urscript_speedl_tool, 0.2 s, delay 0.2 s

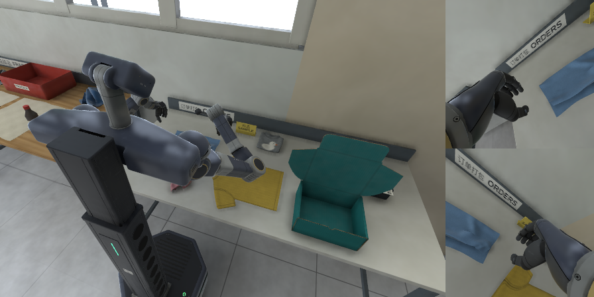R 17 760 1011, 3 100 9, 33 -9 94, 34, tips 15 22 124, 21 72 125, 4 71 125, -12 72 122, -28 73 109. L -326 762 1121, 3 100 7, -33 8 -94, 34, tips 15 -22 124, 21 -71 126, 4 -72 126, -13 -72 122, -27 -73 110. Base. Camera 923, 2 66 75, 100 -4 0

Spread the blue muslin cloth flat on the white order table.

speedl(in_tool([0.024, 0.029, 0.030, 0.05, 0.00, 0.00]), a=5) # right
rq_move(187) # right
set_thumb([0.006, 0.044, -0.010]) # right
set_index([0.000, -0.025, -0.005]) # right
set_middle([0.000, -0.012, -0.005]) # right
set_ring([0.001, -0.007, -0.003]) # right
set_little([0.000, 0.000, 0.000]) # right
speedl(in_tool([0.021, -0.035, 0.031, 0.00, 0.00, 0.00]), a=5) # left
rq_move(186) # left
set_thumb([0.000, -0.041, -0.006]) # left
set_index([0.001, 0.025, -0.002]) # left
set_middle([0.000, 0.016, -0.005]) # left
set_ring([0.000, 0.010, 0.000]) # left
set_little([0.000, 0.006, 0.000]) # left
set_base([0.000, 0.000, 0.00])
